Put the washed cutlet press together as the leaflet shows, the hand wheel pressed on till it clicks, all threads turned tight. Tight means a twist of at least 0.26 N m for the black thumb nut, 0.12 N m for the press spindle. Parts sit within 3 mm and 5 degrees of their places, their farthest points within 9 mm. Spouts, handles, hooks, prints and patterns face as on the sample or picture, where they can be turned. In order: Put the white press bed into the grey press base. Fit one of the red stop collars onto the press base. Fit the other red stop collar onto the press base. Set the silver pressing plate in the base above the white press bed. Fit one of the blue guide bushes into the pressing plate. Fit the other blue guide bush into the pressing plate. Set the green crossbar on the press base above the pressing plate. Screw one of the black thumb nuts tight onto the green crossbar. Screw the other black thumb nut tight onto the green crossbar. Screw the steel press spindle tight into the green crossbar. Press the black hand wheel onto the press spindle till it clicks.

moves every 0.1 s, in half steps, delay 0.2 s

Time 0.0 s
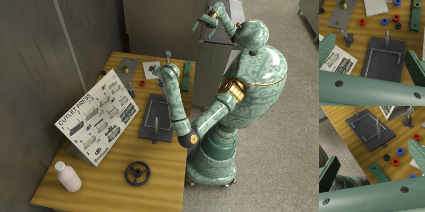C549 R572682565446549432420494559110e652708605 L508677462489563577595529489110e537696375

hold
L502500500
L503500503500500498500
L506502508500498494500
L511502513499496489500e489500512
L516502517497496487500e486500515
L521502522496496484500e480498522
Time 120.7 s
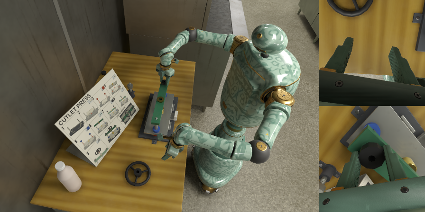C549 R515735504500600501574501433036e556681563 L514736379467594511528499596058e602684353

hold
hold
R502500500500500500512
hold
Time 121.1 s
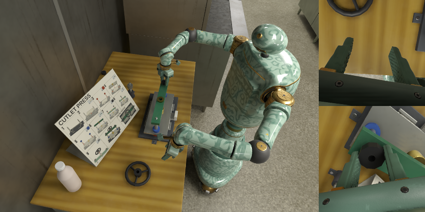C549 R515735504500600501559501419036e556682563 L514736379467594511528499596058e602684353

hold
hold
R500498500500482500500
R500498500500450500500
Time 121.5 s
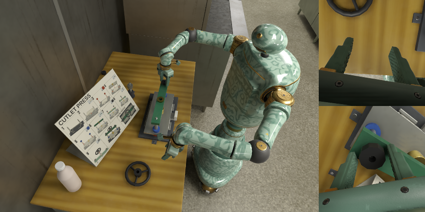C549 R515735504500600501558501419048e556682563 L514736379467594511528499596058e602684353

R502498500500422500500
R502498500500406500500
R502498500500398500500
R500500500500394500500
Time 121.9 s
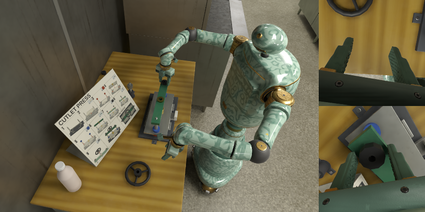C549 R515735504500600501586500449048e556680563 L514736379467594511528499596058e602684353

R500498500500394502500
R502498500500396502500
R502500500500396500500
R500500500500396500500
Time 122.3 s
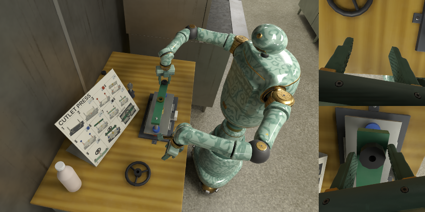C549 R515735504500600501597500525048e557677563 L514736379467594511528499596058e602684353

R502498500500396500500
R502498500500394500500
R502500500500396500500
R500498500500394502500
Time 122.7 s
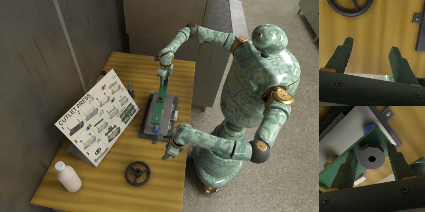C549 R515735504500600501552499585048e557674563 L514736379467594511528499596058e602684353

R500498500500394502500
R502500500500394500500
R502498500500394500500
R500498500500394500500
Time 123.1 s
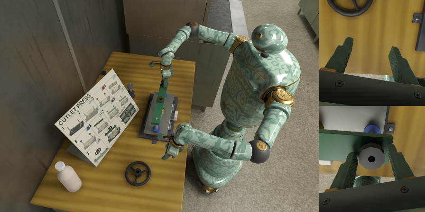C549 R515735504499600501477499597048e557671563 L514736379467594511528499596058e602684353

R500500498500394500500
R500500500500394500500
R500498500500396500500
R502498500500396500500
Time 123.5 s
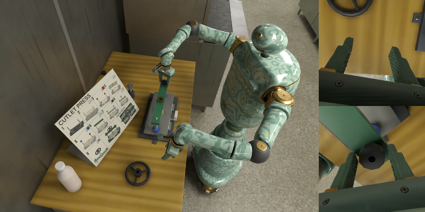C549 R515735504500600501420499561048e557669562 L514736379467594511528499596058e602684353

R502498500500394500500
R500498500500396502500
R502500500500396500500
R502500500500394500500
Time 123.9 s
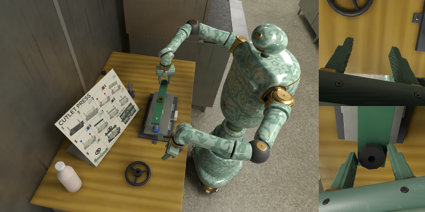C549 R515735504500600501401500487048e557667561 L514736379467594511528499596058e602684353

R500498500500394500500
R502498500500394500500
R502498500500400500500
R502500500500410500500
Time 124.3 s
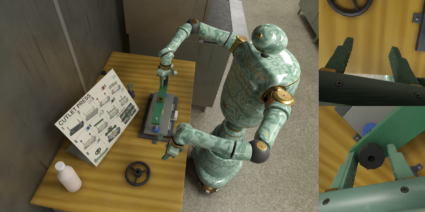C549 R515735504500600501438501422048e557665561 L514736379467594511528499596058e602684353

R500500500500436500500
R500500500500470500500
hold
hold
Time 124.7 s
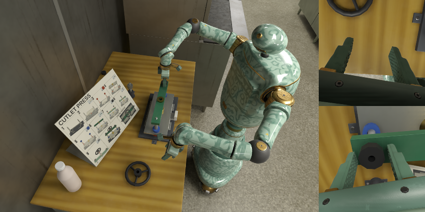C549 R515735504500600501499501400048e558664560 L514736379467594511528499596058e602684353

R502498500500500500460
R502498500500500500460
R502498500500500500465
hold
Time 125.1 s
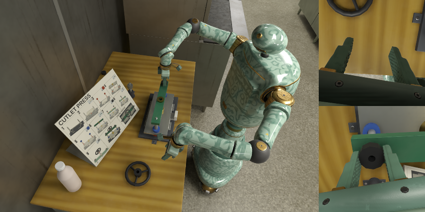C549 R515735504500600501501501400035e558664560 L514736379467594511528499596058e602684353

R502498500500518500500
R502498500500550500500
R500498500500576500500
R500498500500594500500
R500498500500602500500
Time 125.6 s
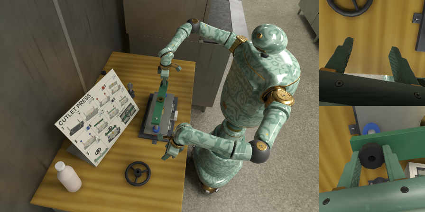C549 R515735504500600501484501401034e558665560 L514736379467594511528499596058e602684353

R500498500500604500500
R500498500500604500500
R500498500500606500500
R500498500500606500500
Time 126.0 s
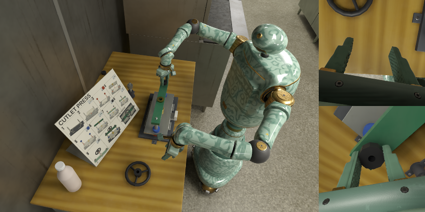C549 R515735504500600501429501430034e557666561 L514736379467594511528499596058e602684353

R500498500500606500500
R500498500498604500500
R500498500498606500500
R500498500498606500500
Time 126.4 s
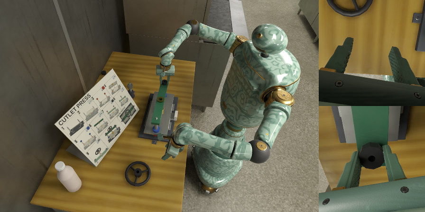C549 R515735504499600501400499509034e557668562 L514736379467594511528499596058e602684353

R500498500498606500500
R500498500498606500500
R500498500498606500500
R500498500498604500500
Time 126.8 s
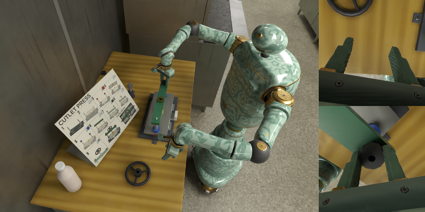C549 R515735504499600501436499577034e557670562 L514736379467594511528499596058e602684353

R500498500498604500500
R500498500498606500500
R500498500498606500500
R500498500498606500500
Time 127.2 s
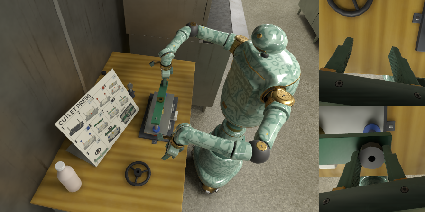C549 R515735504499600501498499600034e557672563 L514736379467594511528499596058e602684353

R500498500498606500500
R500498500500604500500
R500498500500604500500
R500498502498604500500
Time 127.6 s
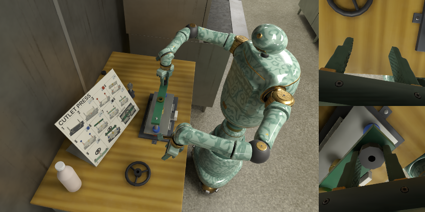C549 R515735504500600502569499572034e557675563 L514736379467594511528499596058e602684353

R500498502500606500500
R500498502500606500500
R500498502500606500500
R500498502500598500500
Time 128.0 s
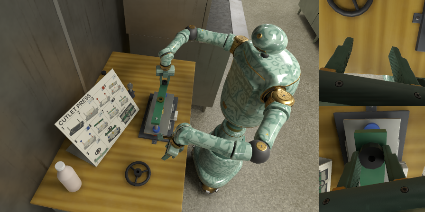C549 R515735504500600502600500493034e556678563 L514736379467594511528499596058e602684353

R500498502500588500500e501508502
R500498500500566500500
R502498500500532500500
hold
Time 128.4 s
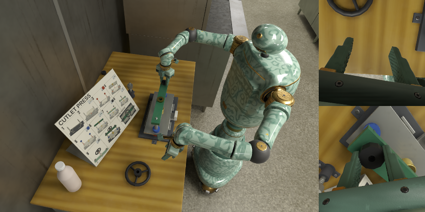C549 R515735504500600501570501429034e556681563 L514736379467594511528499596058e602684353

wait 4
R501498502
hold
hold
R501498502500500500514
hold
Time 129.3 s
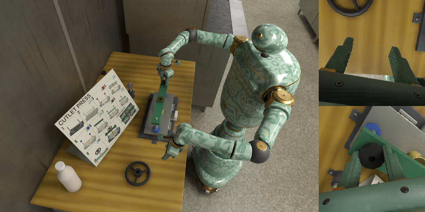C549 R515735504500600501559501420034e556682563 L514736379467594511528499596058e602684353

hold
hold
R502500499500482500500
R502500499500450500500
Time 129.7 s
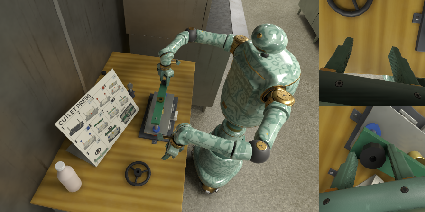C549 R515735504500600501559501420048e556682563 L514736379467594511528499596058e602684353

R502498500500422500500
R502498500500406500500
R500498500500398502500
R500500500500396502500
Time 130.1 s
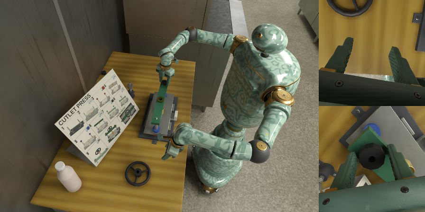C549 R515735504500600501577501436048e556680563 L514736379467594511528499596058e602684353

R502498500500396500500
R502498500500394500500
R500500500500394500500
R500500500500394500500
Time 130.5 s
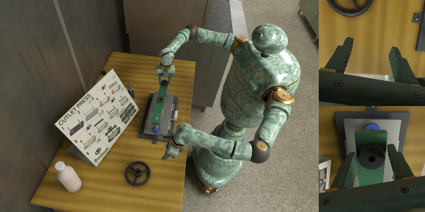C549 R515735504500600501599500515048e557677563 L514736379467594511528499596058e602684353

R502498500500394500500
R502498500500394502500
R502498500500394502500
R502498500500396500500
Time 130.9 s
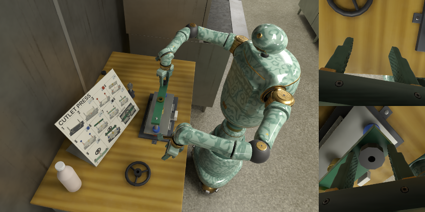C549 R515735504500600501560499580048e557674563 L514736379467594511528499596058e602684353

R500498500500396500500
R500500500500394500500
R500500500500394500500
R502498500500394500500
